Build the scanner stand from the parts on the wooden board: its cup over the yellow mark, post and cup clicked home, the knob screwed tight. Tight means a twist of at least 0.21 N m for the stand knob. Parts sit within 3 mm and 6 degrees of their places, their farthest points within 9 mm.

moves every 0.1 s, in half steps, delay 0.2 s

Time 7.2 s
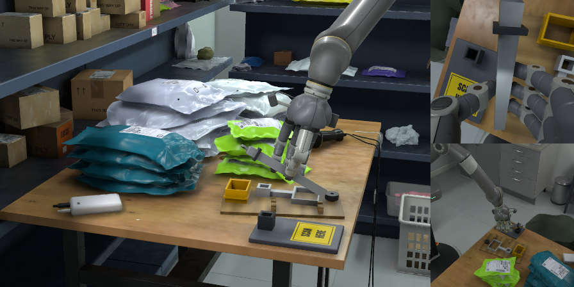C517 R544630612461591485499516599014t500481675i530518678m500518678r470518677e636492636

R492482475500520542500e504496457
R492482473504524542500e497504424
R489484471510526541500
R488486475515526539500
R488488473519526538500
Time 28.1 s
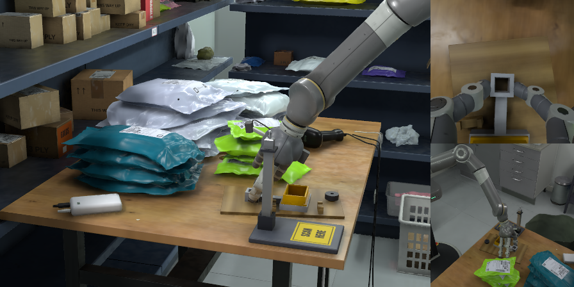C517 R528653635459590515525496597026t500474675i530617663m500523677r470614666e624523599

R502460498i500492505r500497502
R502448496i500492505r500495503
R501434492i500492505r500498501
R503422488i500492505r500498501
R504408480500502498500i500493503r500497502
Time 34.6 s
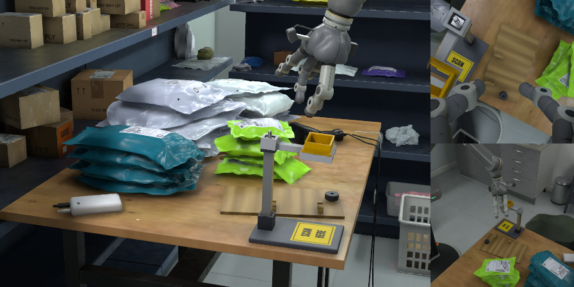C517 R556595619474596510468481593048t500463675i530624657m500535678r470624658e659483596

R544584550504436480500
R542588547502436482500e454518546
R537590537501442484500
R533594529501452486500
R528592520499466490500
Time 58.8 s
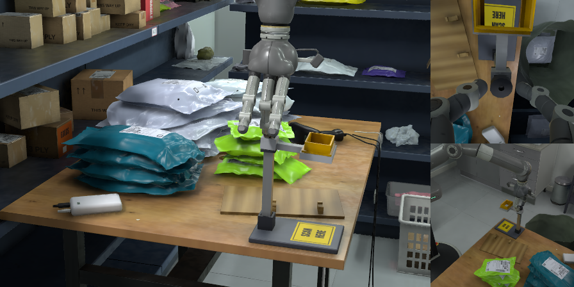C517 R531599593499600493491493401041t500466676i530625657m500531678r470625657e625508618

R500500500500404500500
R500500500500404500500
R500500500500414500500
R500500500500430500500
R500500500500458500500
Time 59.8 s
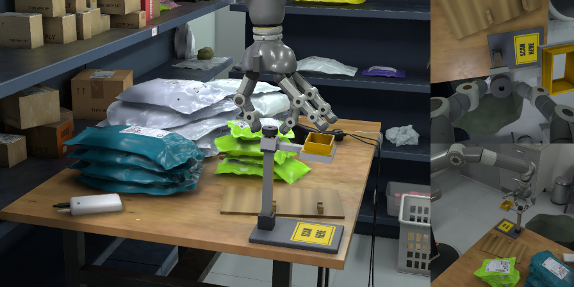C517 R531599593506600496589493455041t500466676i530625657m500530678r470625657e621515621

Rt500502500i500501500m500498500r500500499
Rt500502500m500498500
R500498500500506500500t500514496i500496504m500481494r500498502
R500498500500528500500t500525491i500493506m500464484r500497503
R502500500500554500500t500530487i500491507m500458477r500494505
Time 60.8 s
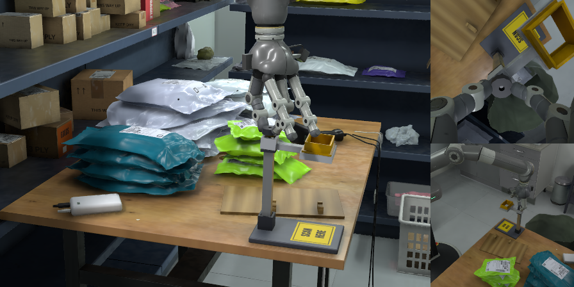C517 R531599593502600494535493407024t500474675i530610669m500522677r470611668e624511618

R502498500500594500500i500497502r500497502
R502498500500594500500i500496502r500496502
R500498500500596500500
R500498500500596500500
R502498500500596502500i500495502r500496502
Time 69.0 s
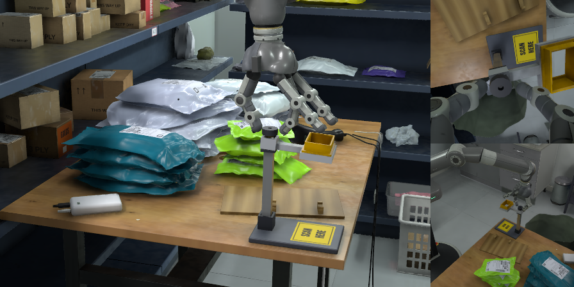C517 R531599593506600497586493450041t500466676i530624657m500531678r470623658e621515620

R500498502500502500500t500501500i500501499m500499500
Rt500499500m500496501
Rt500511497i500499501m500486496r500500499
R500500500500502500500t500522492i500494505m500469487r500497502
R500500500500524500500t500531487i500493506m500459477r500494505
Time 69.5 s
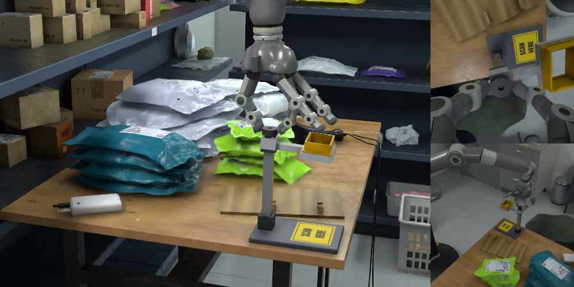C517 R531599593506600497586493449028t500471676i530625657m500523678r470622660e621515620

R500500500500550500500i500493506r500493505
R500498500500572500500t500529488i500492506m500459478r500495504
R502498500500588500500i500492506r500496503
R502500500500596500500i500492506r500499501
R500500498500596502500i500492505
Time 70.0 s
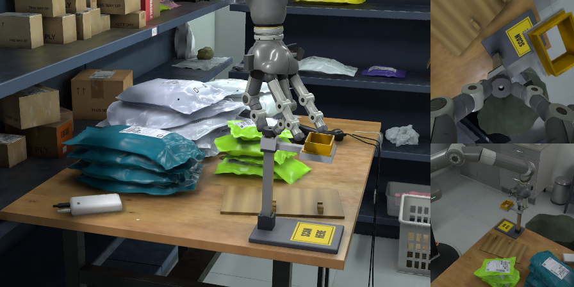C517 R531599593504600494548493413024t500474675i530614666m500521677r470609669e623512620

R500500498500594502500
R500498500500594500500
R500500500500596500500i500495503r500499500
R500500500500598500500i500494503
R500498500500598500500r500499501
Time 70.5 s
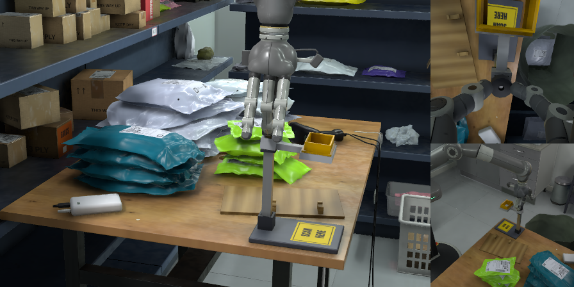C517 R531599593497600493459493409024t500474675i530605672m500521677r470608670e627507616

R500500500500596500500r500495503
R500500500500596500500i500496502
R500500500502598500500i500496502r500497501
R500500500502600500500r500498501
R500500500500602500500r500497501
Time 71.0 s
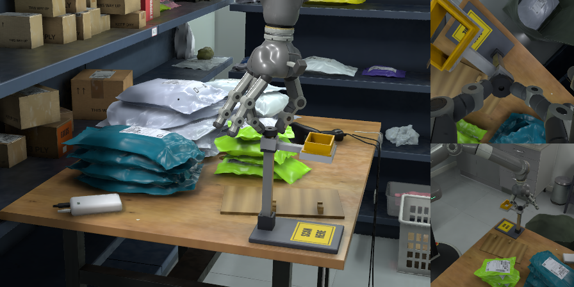C517 R531599593493600498402493480024t500474675i530598675m500521677r470603673e630505609

R500500500500602500500i500498500r500495502
R500500502500602500500
R500500502500602500500i500499500r500496502
R500500502500604500500r500496502
R500500502500608500500
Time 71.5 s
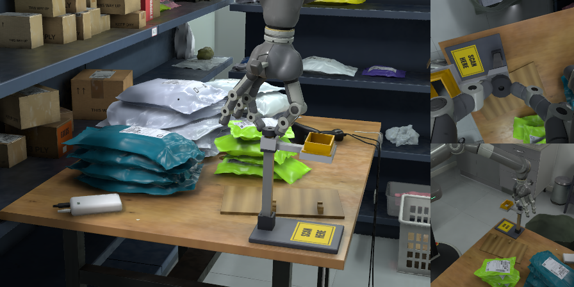C517 R531599593495600505430493571024t500474675i530594676m500521677r470598675e630509600

R500500502500610500500
R500500502500612500500
R500500502500612500500
R502500502500612500500
R502500502500612500500
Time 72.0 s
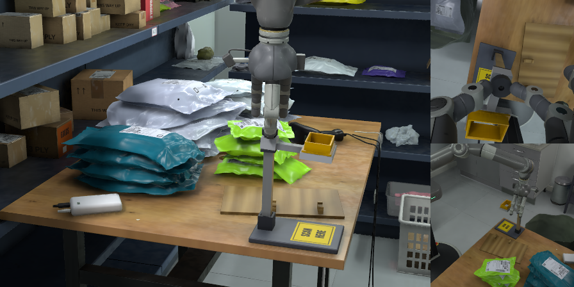C517 R531599593502600507528493596024t500474675i530595676m500521677r470595676e628518595

R502500500500610500500e489530493
R502500500500608500500
R502500500500606500500
R502500500498602500500
R502500500498592500500
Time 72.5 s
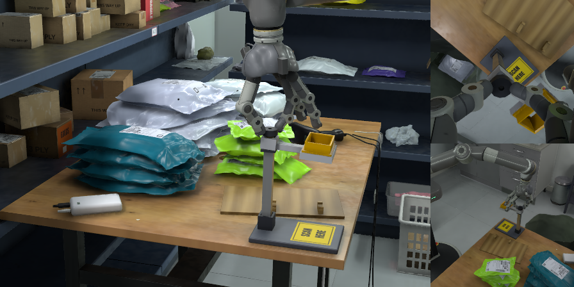C517 R531599593507600502597493523024t500474675i530595676m500521677r470595676e625525594

R502500500500578500500
R500500500500560500500
R502498500500546500500
R502498500500528500500
R502500500500512500500
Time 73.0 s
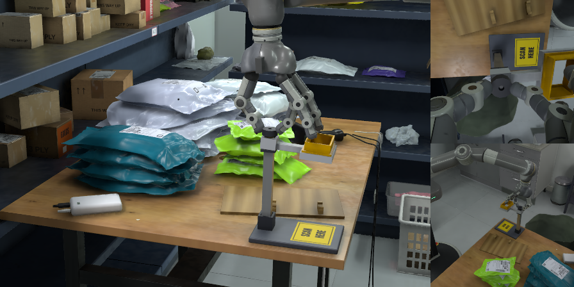C517 R531599593507600497590493457024t500474675i530595676m500521677r470595676e625527592

hold
R500500500
hold
Rt500528488m500461480
R500500500500506502500t500514495m500480492
Rt500499500m500499500
Rt500498500m500501500
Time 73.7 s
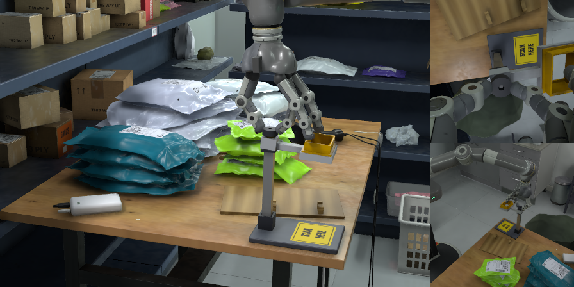C517 R531599593507600497588493454025t500474675i530595676m500522677r470595676e625527592

Rt500497500m500502500
R500492500t500497500m500503500
R502478500t500491500i500510495m500510500r500510495
R508462501500500500500t500482500i500519489m500519500r500517491
R516450505t500478500i500520488m500524500r500519489
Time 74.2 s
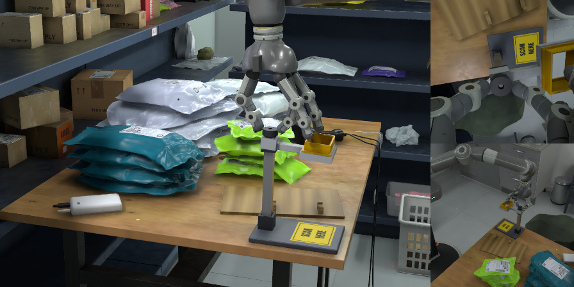C517 R531597593506600497587493452034t500469675i530596676m500526677r470596676e626526592

R527446508t500483500i500519487r500516489
R535446509i500513490m500511500r500512491e533458481
R537452507i500508494r500510491
R535460507i500505496r500507494
R527470508i500503498
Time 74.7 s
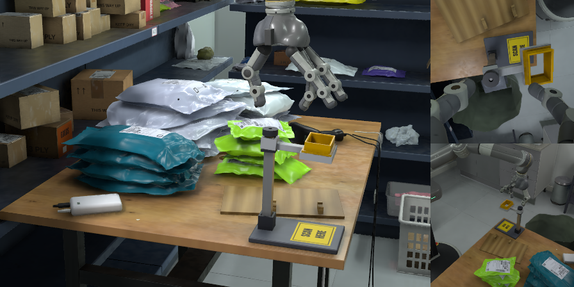C517 R539583594506600496588493452079t500448676i530621659m500550678r470620661e633515588

R521478506r500503498
R512488503
R504494500
hold
hold
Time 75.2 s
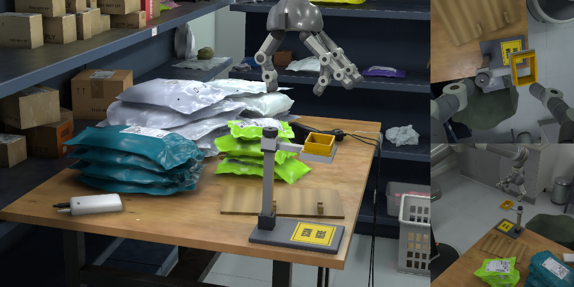C517 R543578596506600497587493452080t500447675i530625657m500550678r470625657e637510587

hold
hold
hold
R500502502
hold
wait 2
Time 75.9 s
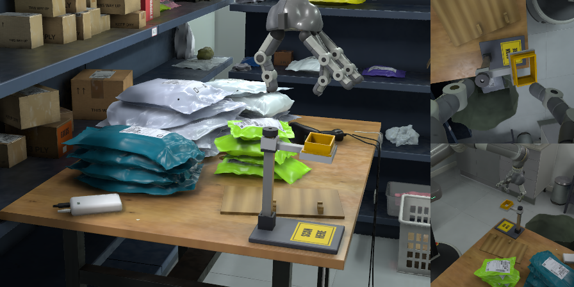C517 R543578596506600497587493452080t500447675i530624657m500550678r470625657e637510587

hold
hold
hold
hold
hold
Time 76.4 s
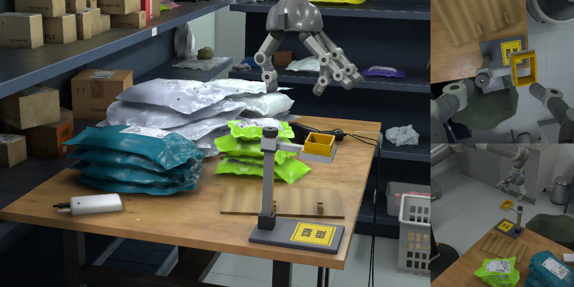C517 R543578596506600497587493452080t500447675i530624657m500550678r470625657e637510587

hold
hold
hold
hold
hold
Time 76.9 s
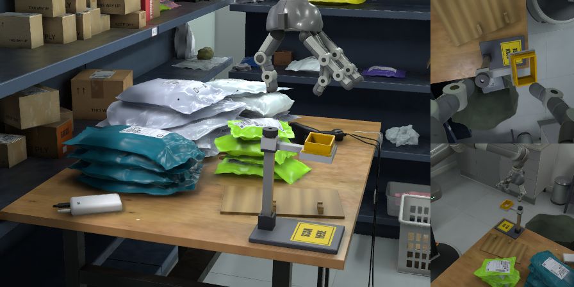C517 R543578596506600497587493452080t500447675i530624657m500550678r470625657e637510587

done
